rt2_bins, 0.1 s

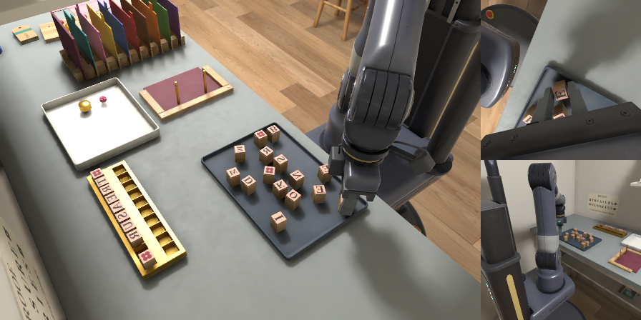R 310 186 829, 0 0 -100, 69 72 0, 26. Base. Camera 706 423 1390, -39 -55 -74, -82 58 0

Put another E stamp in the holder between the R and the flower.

0 128 128 128 128 128 128 220 128 128 128
